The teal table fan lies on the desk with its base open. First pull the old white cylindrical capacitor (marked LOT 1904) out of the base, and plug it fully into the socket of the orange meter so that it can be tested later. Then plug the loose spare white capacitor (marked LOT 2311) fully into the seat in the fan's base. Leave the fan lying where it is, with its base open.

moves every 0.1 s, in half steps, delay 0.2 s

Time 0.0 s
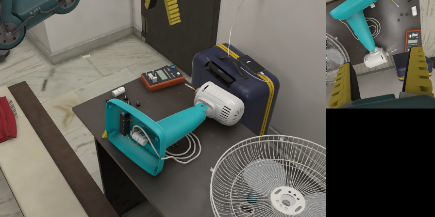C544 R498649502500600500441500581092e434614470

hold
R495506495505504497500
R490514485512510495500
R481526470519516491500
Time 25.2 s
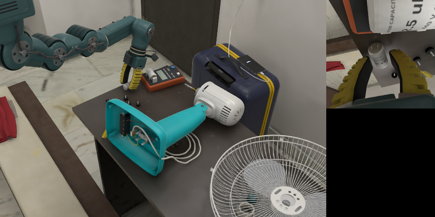C544 R463754551471590467566494425037e432680517

hold
hold
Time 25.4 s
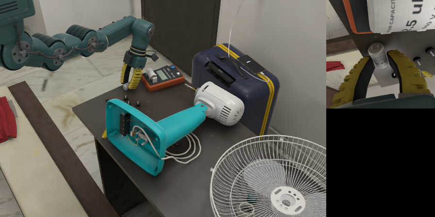C544 R463754551471590467566494425023e432680517

hold
hold
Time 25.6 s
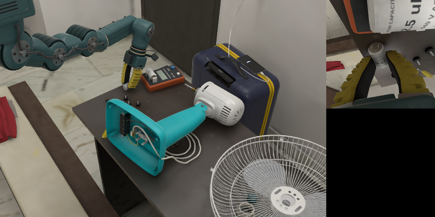C544 R463754551471590467566494425020e432680517

hold
R498484499
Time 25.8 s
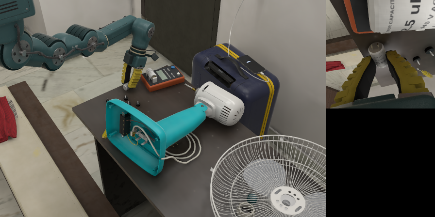C544 R463754551471590467566494425020e432679517

R500466500501502498500
R502456501503516488500
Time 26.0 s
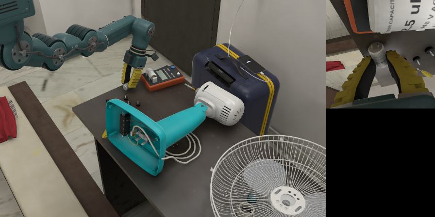C544 R463753551471590467566494425019e432680516

R501458496504532478500
R501464490507542469500
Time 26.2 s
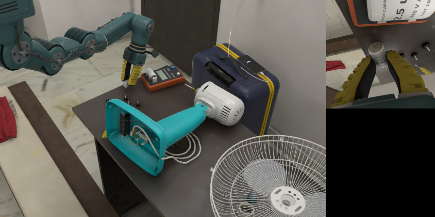C544 R463748552473591470562492422019e430683513

R505468489508548465500
R508468486511554461500
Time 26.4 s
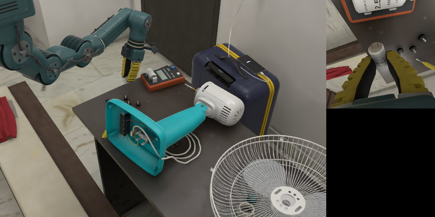C544 R463744551480595476548488413019e426689508

R514466479514558458500
R514464471516558457500
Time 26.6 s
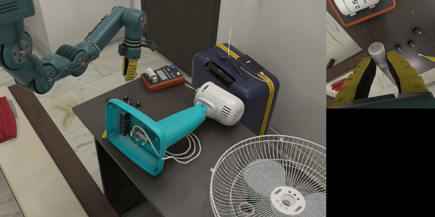C544 R464740549490598483528487405019e422693502

R518460465518558455500
R519458460520560458500
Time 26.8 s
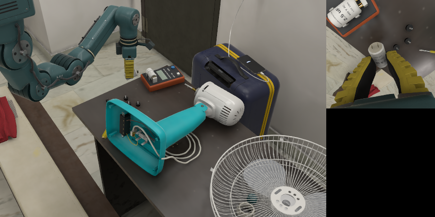C544 R466736546503600491505490401019e418697496

R521458454522560458500
R524456449524560459500
